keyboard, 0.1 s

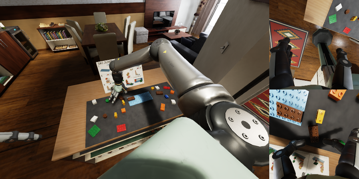R -122 627 496, -1 100 -1, -71 -2 -70, 43, tips 0 -31 128, 23 101 131, 0 30 130, -23 101 131. L -371 306 35, 1 100 0, 84 -1 54, 126, tips 0 76 145, 23 -74 147, 0 -74 147, -23 -74 147. Base. Head -33 48. Camera 690, 0 74 67, 100 0 0

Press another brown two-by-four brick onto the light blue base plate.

-
